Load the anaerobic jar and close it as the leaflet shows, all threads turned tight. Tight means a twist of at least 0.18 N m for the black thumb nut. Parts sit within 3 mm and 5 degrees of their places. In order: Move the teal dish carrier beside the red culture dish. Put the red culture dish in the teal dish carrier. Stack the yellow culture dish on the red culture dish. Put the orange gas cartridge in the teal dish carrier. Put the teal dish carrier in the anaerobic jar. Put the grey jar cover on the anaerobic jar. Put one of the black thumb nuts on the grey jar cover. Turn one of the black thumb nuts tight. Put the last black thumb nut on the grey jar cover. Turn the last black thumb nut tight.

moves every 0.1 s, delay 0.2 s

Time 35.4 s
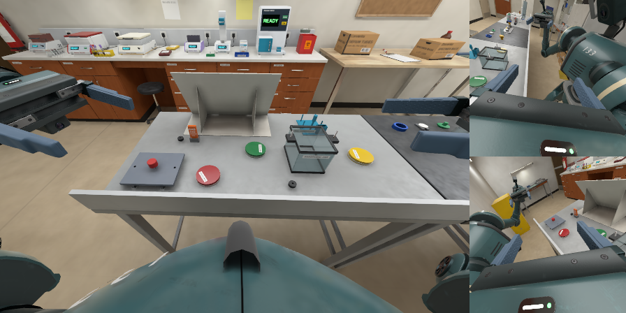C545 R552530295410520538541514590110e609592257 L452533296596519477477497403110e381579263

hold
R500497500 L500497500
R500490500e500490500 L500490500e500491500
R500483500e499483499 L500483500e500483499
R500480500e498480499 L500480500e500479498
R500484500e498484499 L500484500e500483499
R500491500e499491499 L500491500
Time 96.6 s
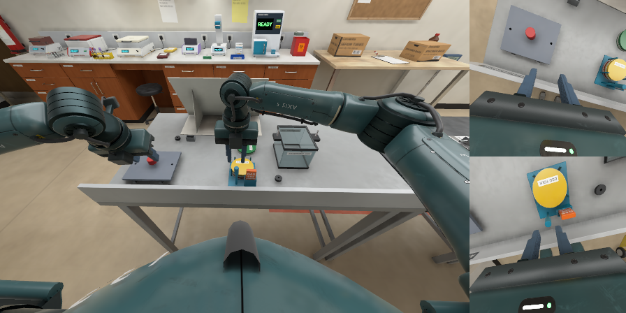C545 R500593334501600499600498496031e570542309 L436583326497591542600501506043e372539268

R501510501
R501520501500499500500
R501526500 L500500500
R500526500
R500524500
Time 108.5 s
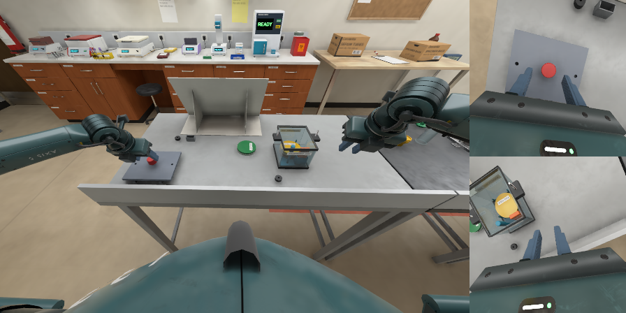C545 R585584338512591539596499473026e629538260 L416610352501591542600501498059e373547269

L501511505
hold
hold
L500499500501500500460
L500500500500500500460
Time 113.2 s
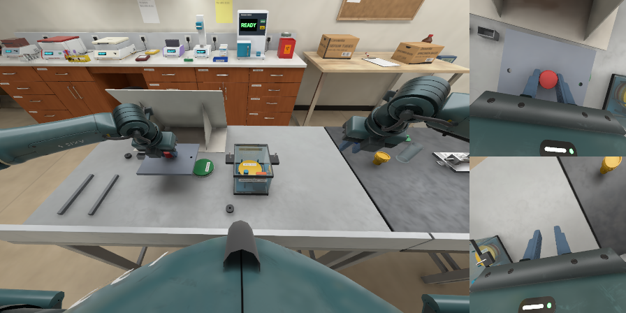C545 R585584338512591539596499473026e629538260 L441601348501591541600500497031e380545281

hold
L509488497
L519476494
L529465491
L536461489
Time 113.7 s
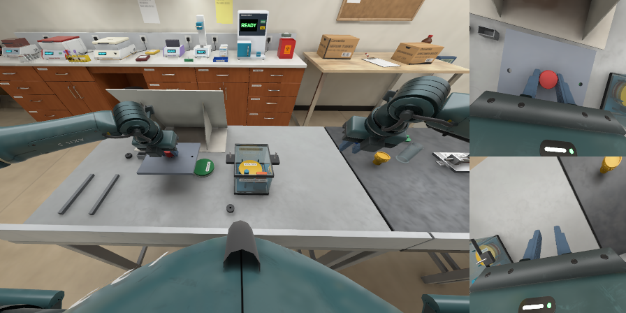C545 R585584338512591539596499473026e630538260 L443598348501591542600500497031e380544282

L542462488
L545467487
L549474485e533484528
L551481484e539484528
L553490484e542491527
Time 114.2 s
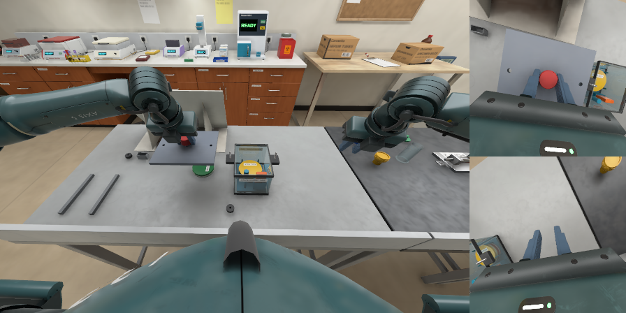C545 R585584338512591539596499473026e629538260 L464580342501591542600500498031e391538293

L554497484e546494525
L555503484
L555506484500499500500
L553509483
L550510484
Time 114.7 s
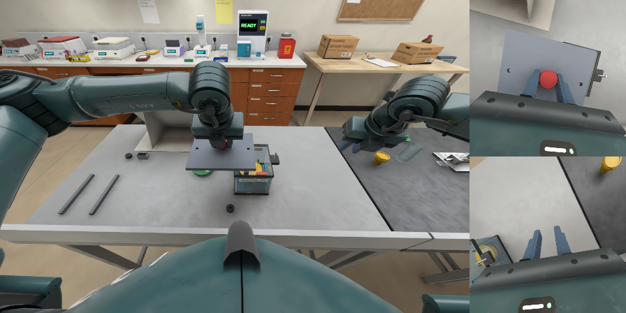C545 R585584338512591539596499473026e629538260 L493578333500591542600501498031e415533308

L540510487
L529508491
L515504495
hold
L500499500
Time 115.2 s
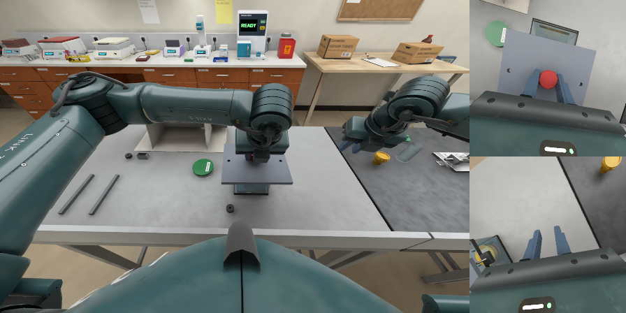C545 R585584338512591539596499473026e629538260 L513582327500591542600501499031e438535313

hold
hold
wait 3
L500500508
L500501516
L499502519500501500500
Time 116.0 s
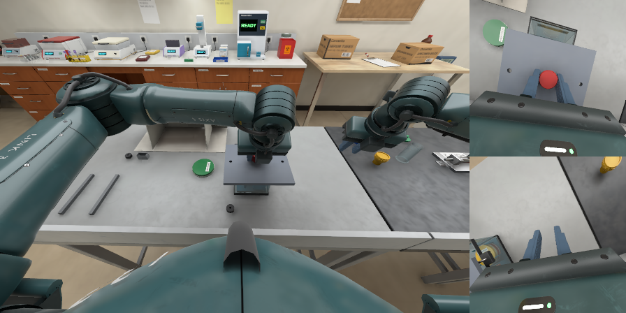C545 R585584338512591539596499473026e629538260 L514583327500591542600501498031e440535313

L499501519
L498501518
L498501518501500500500
L499501517
L499501515501501500500
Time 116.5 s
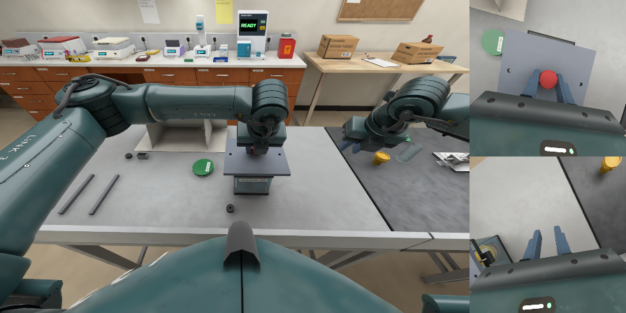C545 R585584338512591539596499473026e629538260 L514584336500591542600501497031e438536313

L500500508
L500499503
hold
hold
L500499499
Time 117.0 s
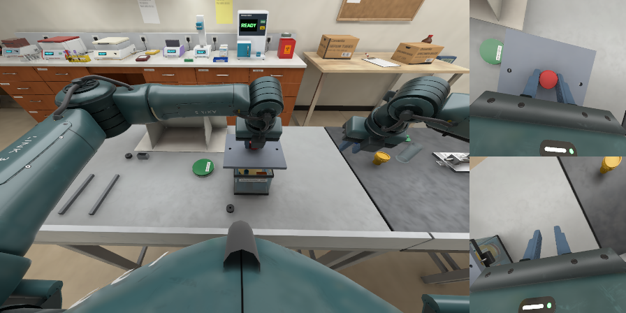C545 R585584338512591539596499473026e629538260 L514585343501590543600501497031e438536313

L500501499
L500504499
L500505499
L500505500
L500505500
L500505500
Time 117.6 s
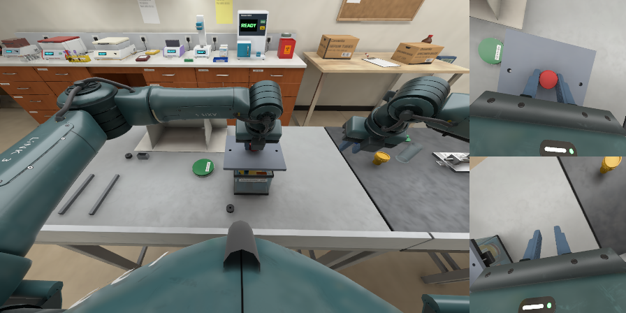C545 R585584338512591539596499473026e629538260 L514587342501590543600501497031e438537313

L500504500
L500504500
L500505500
L500505500
L500504500
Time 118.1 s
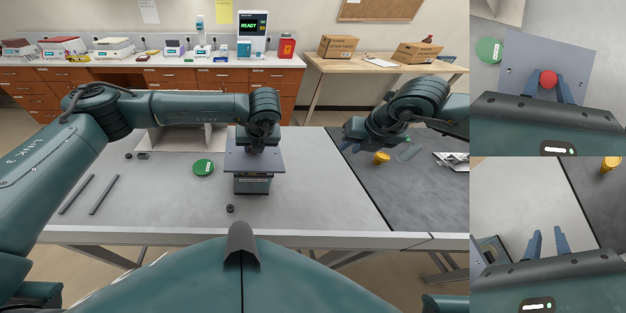C545 R585584338512591539596499473026e629538260 L514590342501590543600501497031e438539313

L500503500
L500502500
L500501500
L500501500
L500502500
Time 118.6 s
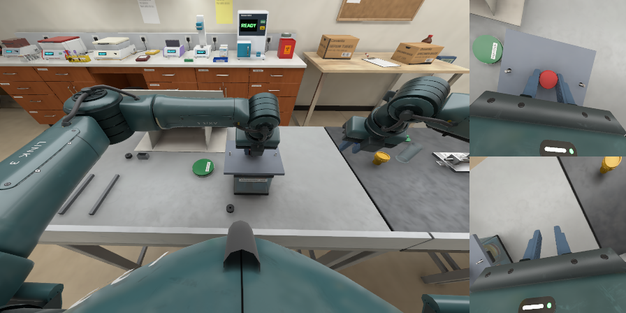C545 R585584338512591539596499473026e629538260 L514592342501591543600501497031e438540313

L500502500
L500503499
L500504500
L500499500
hold
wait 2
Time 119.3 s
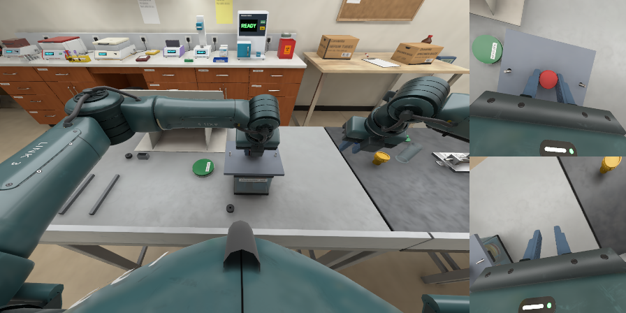C545 R585584338512591539596499473026e629538260 L514593343501590543600501497032e438541313

hold
hold
L499500500500500500516
hold
L500500499
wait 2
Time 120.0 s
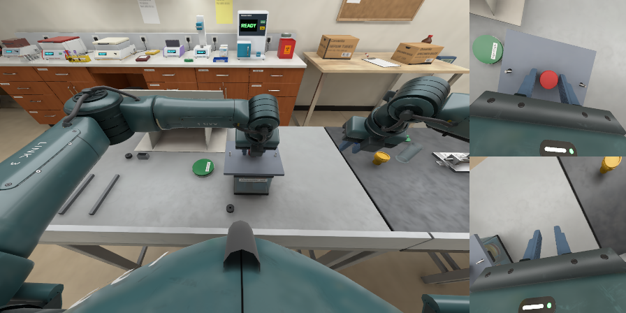C545 R585584338512591539596499473026e629538260 L513592343501590543600501497047e438541313

hold
L499488494
L498477488500499500500
L492474486499497500500
L483478486498493500505
L466484485497486500500
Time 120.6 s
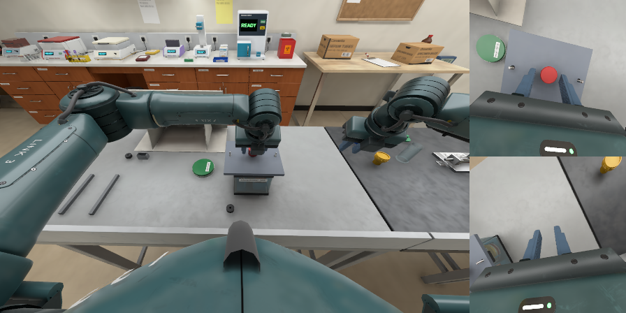C545 R585584338512591539596499473026e629538260 L513588340501590543600501497047e438538313

L450491484495479499500
L440497487495475499500e457491491
L436502491494473499500e453490487
L435506496494472498500e450497483
L434509500494472497500e450504479
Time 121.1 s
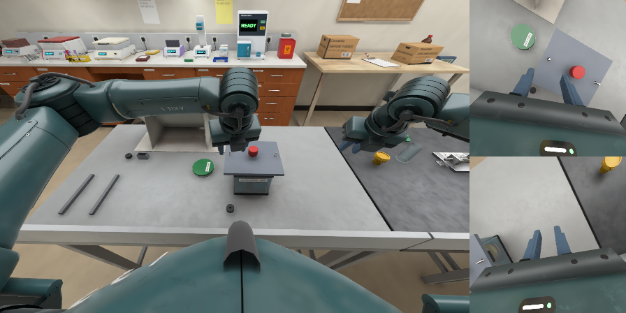C545 R585584338512591539596499473026e629538260 L493580332491593536597500526052e423534310

L436511505495473497500
L437512508495473497500
L438513510495472497500
L438513512496472496500
L439514513497473496500
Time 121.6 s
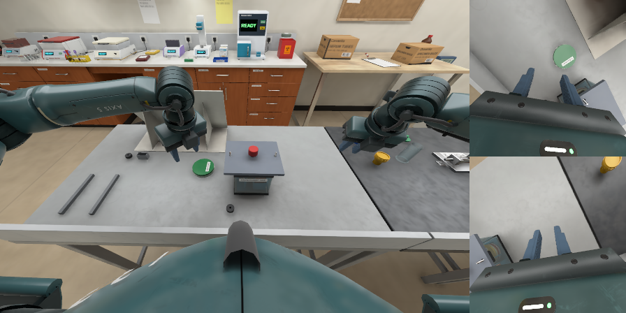C545 R585584338512591539596499473026e629538260 L459585333482596519572500569052e398536299

L441514514498474495500
L443515517498473495500
L443516520498473495500
L445518522499473495500e490504487
L446519525500473495500e495503493
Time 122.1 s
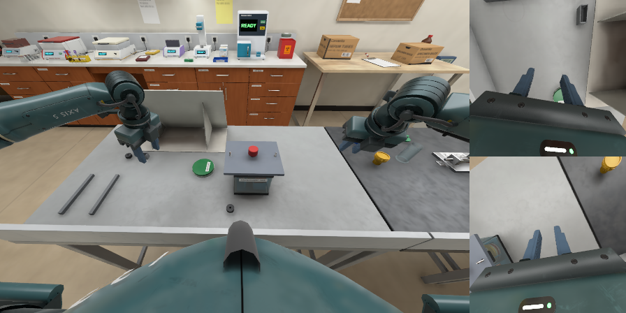C545 R585584338512591539596499473026e629538260 L427592340485599504529500596052e382541284

L448519527501473495500e500507500
L450520530501473495500e505511505
L454521531502474495500
L458520531502476495500
L467516525502481497500
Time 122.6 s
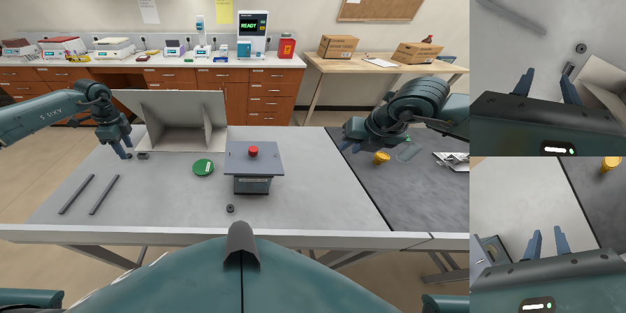C545 R585584338512591539596499473026e629538260 L398602353494600498479501598052e380544282

L478511519502487498500
L490505511
L498501504501498500500
hold
hold
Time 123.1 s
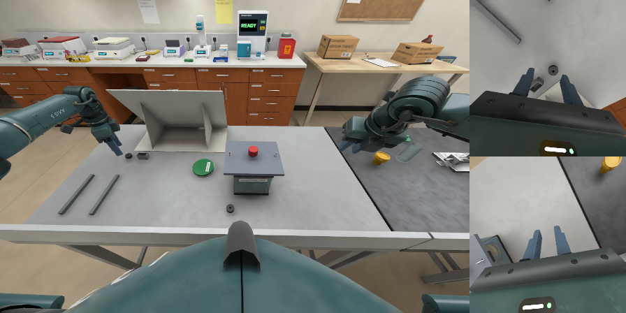C545 R585584338512591539596499473026e629538260 L382610364501600500450501587052e387548289

hold
hold
hold
L500510505500501500500
L500520510
L501526510499501501500
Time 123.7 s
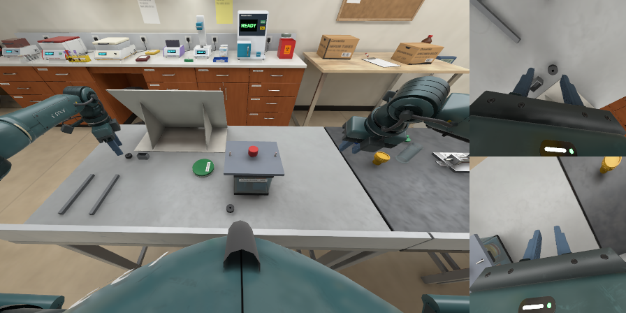C545 R585584338512591539596499473026e629538260 L382610365501600500450500587052e387548289

L501526507
L501525505
L500522504
L501513503
hold
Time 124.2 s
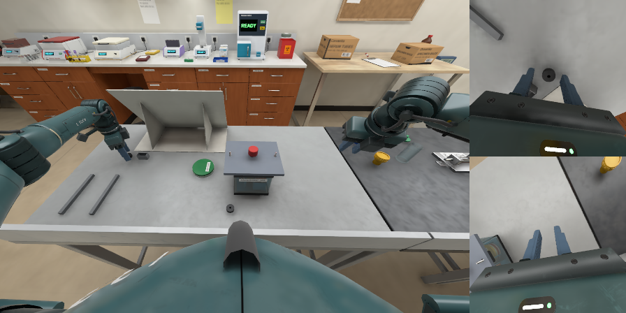C545 R585584338512591539596499473026e629538260 L383623369500600499451500587052e396554296

hold
L500499500500500500467
hold
L500500500
hold
hold
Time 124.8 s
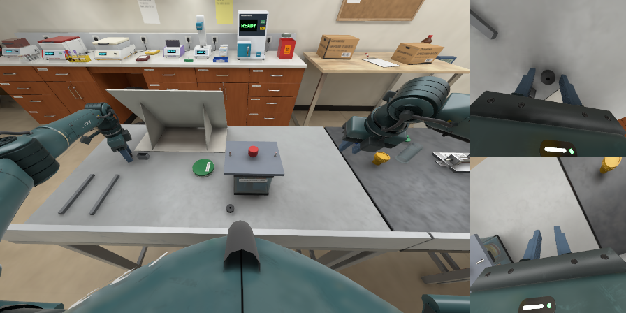C545 R585584338512591539596499473026e629538260 L383625369500600500451500587048e398555297

hold
hold
L500500500500500500493
L500500500500500500504
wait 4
L501488499
L502475496500501500500
L507469487500504500500
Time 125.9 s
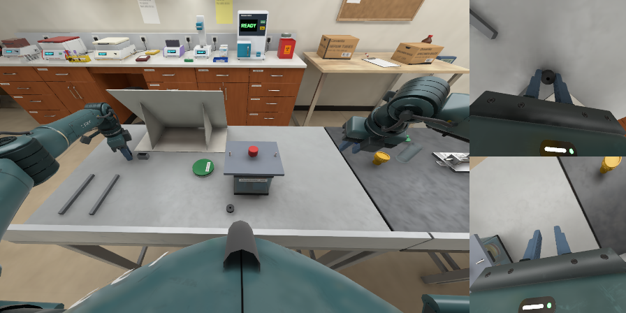C545 R585584338512591539596499473026e629538260 L383625369500600500451500587025e398555297

L514470477500507500500
L522473471500509500500
L530475467500511499500
L538479468499512499500
L543482473499513500500
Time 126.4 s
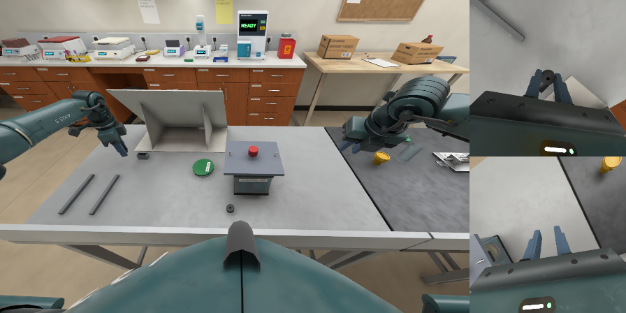C545 R585584338512591539596499473026e629538260 L389611361499600500459499591025e384549286

L548483478499513500500
L551484481500513499500
L552485483500513499500e505494508
L552487485499513500500
L552487486499512500500
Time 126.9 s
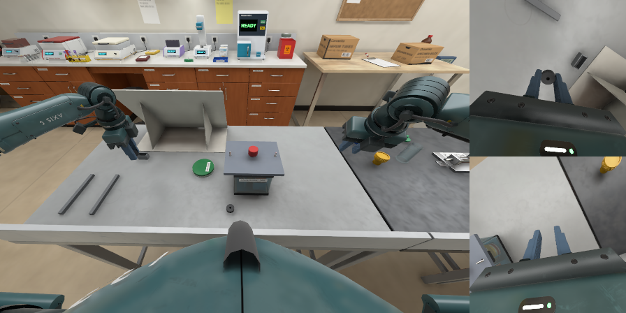C545 R585584338512591539596499473026e629538260 L412601347499600500481500598025e379546279

L553487486500512499500
L552487486500512499500
L552487486500512500500
L552487487500512500500
L552488487500512499500
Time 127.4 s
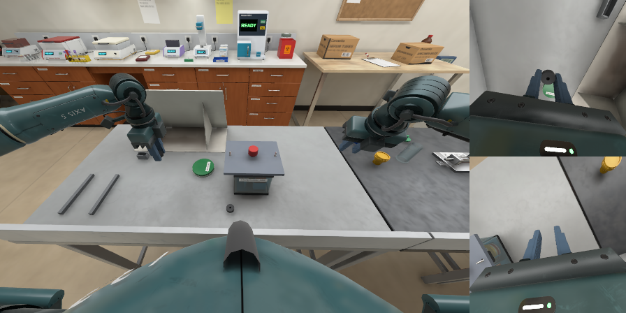C545 R585584338512591539596499473026e629538260 L440594339500600500504500600025e385543288

L552488489499513499500e530494524
L553489491499513500500e535492525
L554492495500513500500
L554494499500513500500
L553496505500513500500
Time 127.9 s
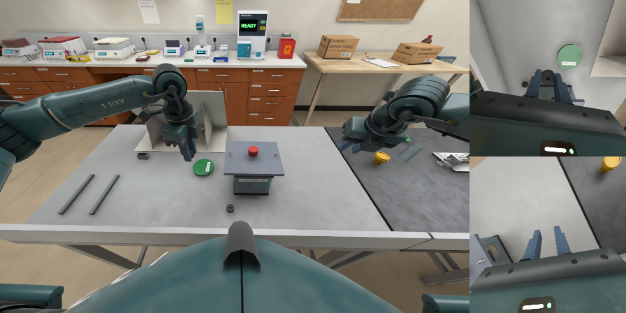C545 R585584338512591539596499473026e629538260 L468587333499600500527501596025e401541301

L552499510500513499500
L543502513501510499500
L531503513501508500500
L517502509
L506501504
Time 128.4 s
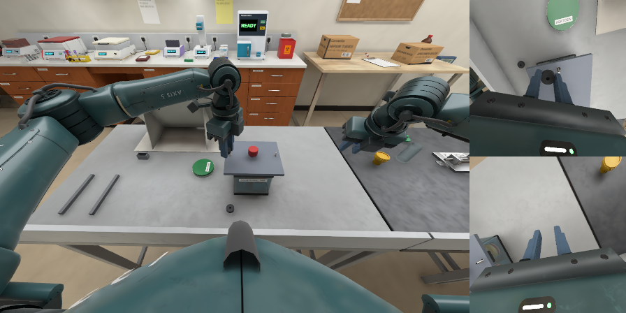C545 R585584338512591539596499473026e629538260 L495586336499600499548501588025e425540311

L500500501500500499500
hold
L500500500
hold
hold
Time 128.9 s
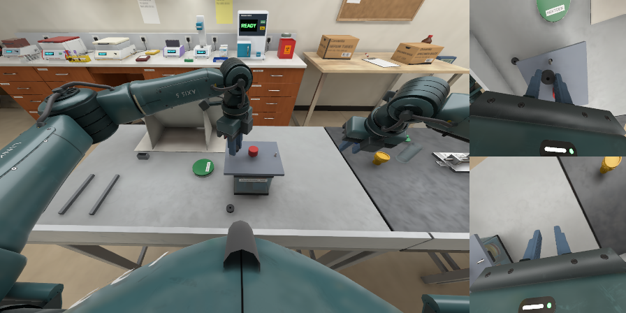C545 R585584338512591539596499473026e629538260 L499587339500600500552500586025e429540312

hold
L495502503
L491504505
L490505506
L492504505
L496502503
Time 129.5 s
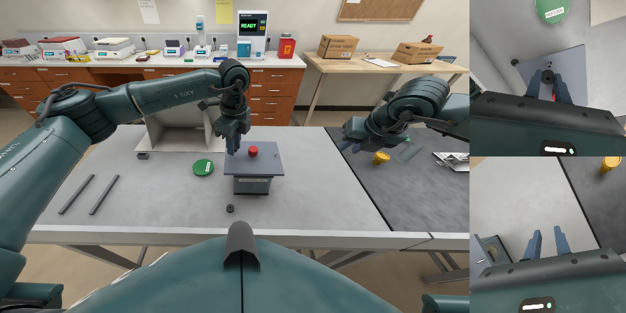C545 R585584338512591539596499473026e629538260 L497587340500600500552500586025e428540312

hold
hold
hold
L500502500
L500504500
L500506500
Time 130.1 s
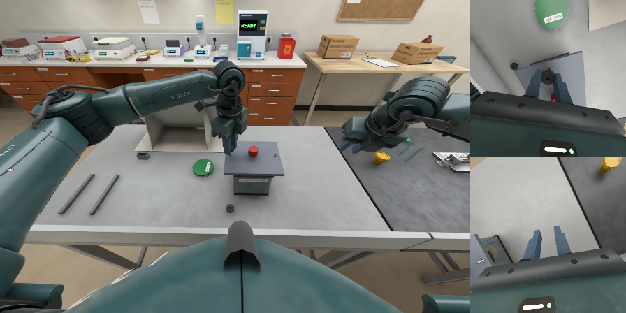C545 R585584338512591539596499473026e629538260 L495588341500600500552500586025e427541312

L500506500
L500506500
L500505500
L500505500
L500504500
